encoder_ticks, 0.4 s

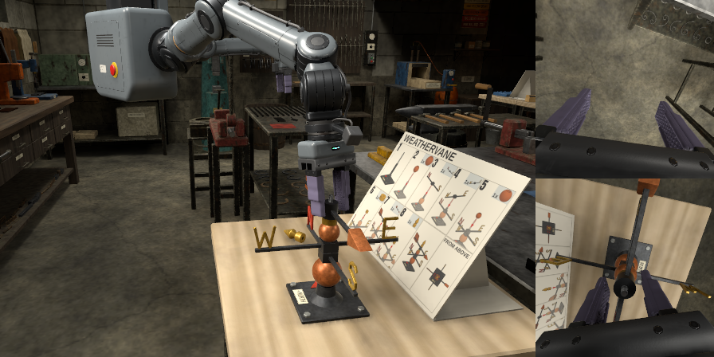R joints 41 115 -104 50 -39 43 -33, -64 -918 200, -3 -17 -98, -99 15 0, 47. L joints 85 -19 11 14 -57 -101 -131, 662 -28 295, 3 -7 -100, -42 -91 5, 94. Torso joints 482. Base. Camera -629 -1384 480, 63 71 -30, 75 -66 1
2511,3361,867,2619,1599,2533,1675,47,3018,1834,2178,2202,1398,893,560,94,482,0,0,2048

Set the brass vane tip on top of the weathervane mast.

2471,3411,925,2676,1572,2526,1670,47,3018,1834,2178,2202,1397,893,560,94,482,0,0,2048
